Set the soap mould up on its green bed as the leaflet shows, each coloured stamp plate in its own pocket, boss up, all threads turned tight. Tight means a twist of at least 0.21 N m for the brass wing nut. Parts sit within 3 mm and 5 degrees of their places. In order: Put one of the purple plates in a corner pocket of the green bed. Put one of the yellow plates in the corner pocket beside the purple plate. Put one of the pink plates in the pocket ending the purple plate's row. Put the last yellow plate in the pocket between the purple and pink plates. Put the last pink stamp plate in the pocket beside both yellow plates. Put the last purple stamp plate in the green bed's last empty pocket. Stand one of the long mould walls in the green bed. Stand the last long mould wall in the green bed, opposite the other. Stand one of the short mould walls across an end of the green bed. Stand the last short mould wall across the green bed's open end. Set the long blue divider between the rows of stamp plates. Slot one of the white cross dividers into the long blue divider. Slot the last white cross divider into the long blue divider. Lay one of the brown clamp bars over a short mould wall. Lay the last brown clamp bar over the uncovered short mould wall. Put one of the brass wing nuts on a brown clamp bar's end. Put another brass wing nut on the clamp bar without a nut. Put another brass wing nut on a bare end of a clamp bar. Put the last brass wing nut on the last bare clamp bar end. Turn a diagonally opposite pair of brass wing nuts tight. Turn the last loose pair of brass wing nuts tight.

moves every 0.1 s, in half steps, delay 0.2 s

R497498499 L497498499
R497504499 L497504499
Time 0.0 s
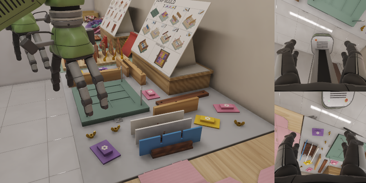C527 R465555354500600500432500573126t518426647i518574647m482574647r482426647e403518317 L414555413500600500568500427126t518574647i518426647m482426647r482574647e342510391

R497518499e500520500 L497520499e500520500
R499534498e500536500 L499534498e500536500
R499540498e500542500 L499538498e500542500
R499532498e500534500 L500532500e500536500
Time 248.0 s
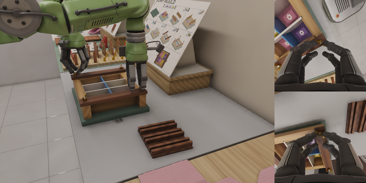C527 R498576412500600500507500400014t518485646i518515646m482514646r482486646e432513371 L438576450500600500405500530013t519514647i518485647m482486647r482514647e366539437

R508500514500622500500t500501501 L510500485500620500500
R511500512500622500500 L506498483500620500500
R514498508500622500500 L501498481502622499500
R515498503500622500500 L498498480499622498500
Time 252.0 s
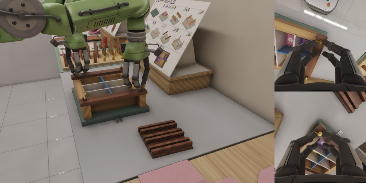C527 R498577415500600500453500412013t518485647i518515647m482514646r482486646e433514373 L440577448500600500435500576014t519515647i518484647m482486647r482514647e368537437

R515498503499622498500 L498498480500622500500
R516498500499622498500 L494500481502622499500
R516498496500622500500t501501500 L490498483500622500500t500499499
R516498491502622499500 L487498485500620500500
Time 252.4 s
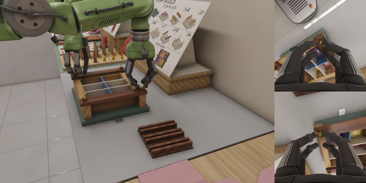C527 R501577417500600500402500481013t518485646i518515647m482514646r482486646e436514375 L441577445500600500519500598014t518515647i518485647m482486647r482514647e368535437

R515498489502620499500 L484500488500620500500i500502500
R510498485500620500500 L482498492500622500500
R504494491500568500500t500501500 L488494495499568498500
R495488503500474500500 L503488501499474498500i500503499
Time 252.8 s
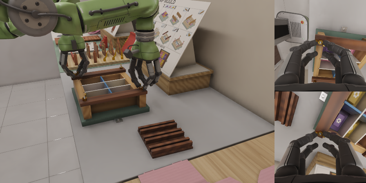C527 R505577416500600500431500573013t519485647i518515647m482514646r482486646e439513375 L438577441499600500593500537014t518514646i518485647m482486647r482514647e364533436

R487482510500406500500 L512484505500404500500
R483480510500382500500 L514482508500380500500i500501499
R481482506500378500500 L511482512500378500500i500499500
R479482503500378500500t500499500 L509482516500378500500t500500501
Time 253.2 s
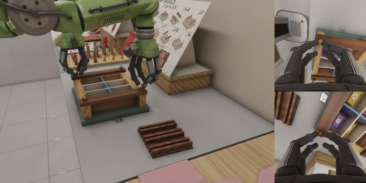C527 R504574416500600500416500554012t519486647i518514647m482514646r482486646e439513375 L439574442500600500581500559011t518514646i518487646m482486647r482514647e365532436

R478486498500378500500 L505484518500378500500
R479492496500378500500 L501492518500378500500
R482496492500378500500 L497498515500380500500
R486498487500378500500 L493500516500380500500
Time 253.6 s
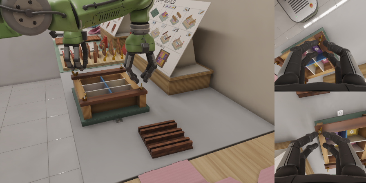C527 R501571416500600500405500468013t519485647i518514647m482514646r482486646e436513374 L441571445500600500504500600012t518514647i518486646m482486647r482514647e368533437

R488500484500378500500 L490498515500378500500
R490500483500378500500 L486498512500380500500
R494498481500378500500 L483498510500380500500
R498498480500378500500 L481500506500378500500
